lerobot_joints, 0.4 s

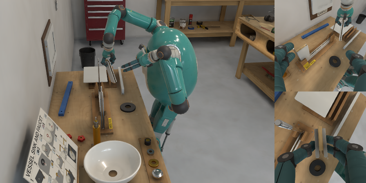R joints 124 23 -97 89 -68 91 44, 394 3 268, 6 -38 -92, -77 -60 20, 13, tips 0 -14 144, 12 16 146, -12 16 146. L joints -1 60 75 134 -59 98 -91, 242 360 433, 64 -55 -54, -66 -75 0, 109, tips 0 64 145, 12 -63 147, -12 -63 147. Torso joints 483. Base. Camera 299 1714 1069, -6 -86 -51, -100 5 3
{"right_j1.pos": 123.8, "right_j2.pos": 23.2, "right_j3.pos": -97.4, "right_j4.pos": 89.4, "right_j5.pos": -67.8, "right_j6.pos": 91.1, "right_j7.pos": 43.8, "right_grip.pos": 10, "right_thumb_x.pos": 0.0, "right_thumb_y.pos": -14.2, "right_thumb_z.pos": 144.2, "right_index_x.pos": 11.5, "right_index_y.pos": 15.5, "right_index_z.pos": 146.0, "right_middle_x.pos": -11.5, "right_middle_y.pos": 15.8, "right_middle_z.pos": 145.7, "left_j1.pos": -0.7, "left_j2.pos": 59.9, "left_j3.pos": 75.3, "left_j4.pos": 134.1, "left_j5.pos": -59.3, "left_j6.pos": 98.2, "left_j7.pos": -91.4, "left_grip.pos": 87, "left_thumb_x.pos": 0.0, "left_thumb_y.pos": 63.7, "left_thumb_z.pos": 145.5, "left_index_x.pos": 11.5, "left_index_y.pos": -62.5, "left_index_z.pos": 146.8, "left_middle_x.pos": -11.5, "left_middle_y.pos": -62.5, "left_middle_z.pos": 146.8, "t1.pos": 483.0, "forward.pos": 0.0, "left.pos": 0.0, "turn_left.pos": 0.0}

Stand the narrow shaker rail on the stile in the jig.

{"right_j1.pos": 126.8, "right_j2.pos": 9.7, "right_j3.pos": -102.9, "right_j4.pos": 69.2, "right_j5.pos": -65.2, "right_j6.pos": 99.6, "right_j7.pos": 60.6, "right_grip.pos": 0, "right_thumb_x.pos": 0.0, "right_thumb_y.pos": 10.0, "right_thumb_z.pos": 131.1, "right_index_x.pos": 11.5, "right_index_y.pos": -4.7, "right_index_z.pos": 137.2, "right_middle_x.pos": -11.5, "right_middle_y.pos": -4.2, "right_middle_z.pos": 137.1, "left_j1.pos": -0.7, "left_j2.pos": 59.9, "left_j3.pos": 75.3, "left_j4.pos": 134.0, "left_j5.pos": -59.3, "left_j6.pos": 98.2, "left_j7.pos": -91.5, "left_grip.pos": 87, "left_thumb_x.pos": 0.0, "left_thumb_y.pos": 64.2, "left_thumb_z.pos": 145.9, "left_index_x.pos": 11.5, "left_index_y.pos": -62.9, "left_index_z.pos": 146.7, "left_middle_x.pos": -11.5, "left_middle_y.pos": -62.9, "left_middle_z.pos": 146.7, "t1.pos": 483.0, "forward.pos": 0.0, "left.pos": 0.2, "turn_left.pos": 0.0}
